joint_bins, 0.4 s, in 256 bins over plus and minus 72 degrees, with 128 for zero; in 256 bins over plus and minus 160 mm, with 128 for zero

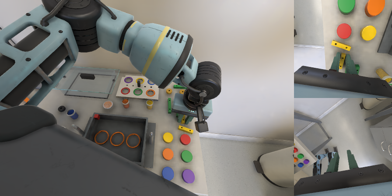R joints 132 80 -77 128 106 -107 51, 373 -366 182, 0 0 -100, 0 -100 0, 26. L joints 134 9 -111 99 -81 70 -84, 453 -13 15, 0 0 -100, -16 99 0, 18. Torso joints 320. Base. Camera 209 30 431, 55 24 -80, 40 -91 0

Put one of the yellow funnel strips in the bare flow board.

128 128 128 128 128 128 128 60 129 128 129 128 129 129 128 17 128 128 128 128
